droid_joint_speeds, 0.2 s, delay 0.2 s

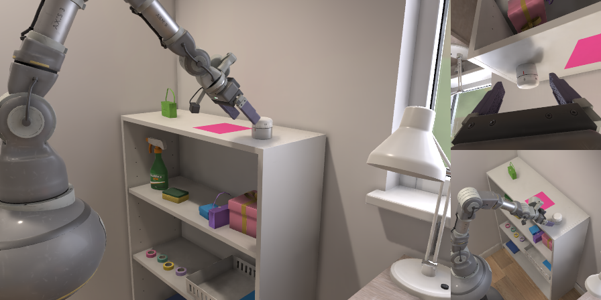R joints 12 18 2 119 16 -2 -16, 584 -104 1122, 70 -13 -71, 18 98 0, 93. Torso joints 178. Camera -189 -866 1288, 66 72 -24, 74 -68 0

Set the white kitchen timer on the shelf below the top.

[-0.05, 0.41, -0.03, -0.38, 0.00, -0.03, 0.01, 0.13, 0.000]
